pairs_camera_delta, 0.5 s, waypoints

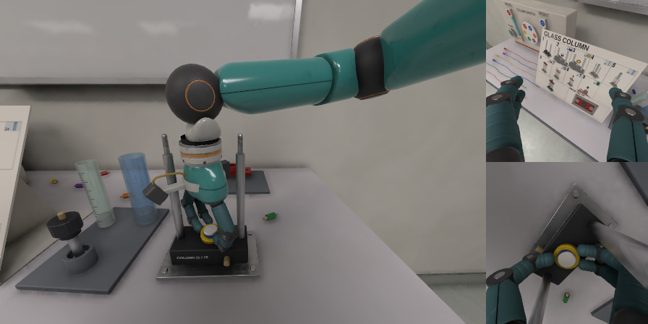R -59 132 305, 1 93 37, -67 -27 69, 30, tips 0 -26 129, 12 21 130, -12 22 130. L -531 -69 56, -44 24 87, 86 -17 48, 126, tips 0 75 145, 12 -74 147, -12 -74 147. Base. Head -41 21. Camera 1059, 0 -93 -36

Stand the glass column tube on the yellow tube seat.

R: position x=+0 y=+0 z=+0 grip=+8 thumb thumb_x=+0 thumb_y=-3 thumb_z=+0 index index_x=+0 index_y=+5 index_z=+1 middle middle_x=+0 middle_y=+4 middle_z=+0 | L: position x=+0 y=+0 z=+0 | base forward=+0 left=+0 turn_left=+0.0 | head pan=+0.1 tilt=+0.0
